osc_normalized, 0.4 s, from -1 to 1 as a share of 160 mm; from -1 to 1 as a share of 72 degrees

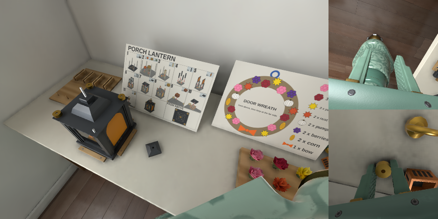R 131 -756 15, 0 0 -100, -97 24 0, 25. L 299 369 198, 0 -1 -100, 77 -63 0, 40. Base. Head -20 51. Camera 148 -27 581, 59 -22 -78, -35 -94 0

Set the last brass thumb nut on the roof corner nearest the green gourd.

[0.001, -0.001, 0.071, 0.000, 0.000, 0.000, 0.78, 0.000, 0.000, 0.000, 0.000, 0.000, 0.000, 0.27, 0.000, 0.000, 0.000, 0.000, 0.000]
